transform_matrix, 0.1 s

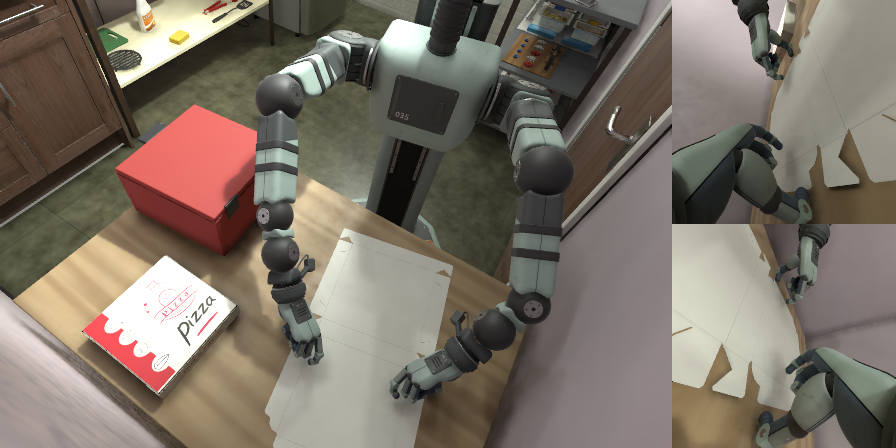R 696 -58 11, 40 -2 -92, 47 86 19, 38, tips 13 4 96, 12 74 97, 5 36 62, -8 34 56. L 693 174 12, 42 3 -91, -50 84 -21, 38, tips 13 -5 95, 13 -74 97, 5 -37 62, -8 -34 55. Base. Camera 939 41 800, -57 -14 -81, -35 93 8
right matrix: -0.784 0.474 0.400 0.696 0.512 0.859 -0.016 -0.058 -0.352 0.192 -0.916 0.011; gripper: 0.038; thumb: 0.013 0.004 0.096; index: 0.012 0.074 0.097; middle: 0.005 0.036 0.062; ring: -0.008 0.034 0.056
left matrix: -0.757 -0.502 0.419 0.693 -0.542 0.840 0.027 0.174 -0.366 -0.207 -0.907 0.012; gripper: 0.038; thumb: 0.013 -0.005 0.095; index: 0.013 -0.074 0.097; middle: 0.005 -0.037 0.062; ring: -0.008 -0.034 0.055
base: 0.000 0.000 0.000

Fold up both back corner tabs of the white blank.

right matrix: -0.784 0.475 0.399 0.696 0.511 0.859 -0.016 -0.057 -0.351 0.192 -0.917 0.009; thumb: 0.013 0.005 0.095; index: 0.013 0.075 0.096
left matrix: -0.758 -0.501 0.418 0.693 -0.542 0.840 0.026 0.173 -0.364 -0.206 -0.908 0.009; gripper: 0.037; thumb: 0.013 -0.005 0.096; ring: -0.008 -0.034 0.056
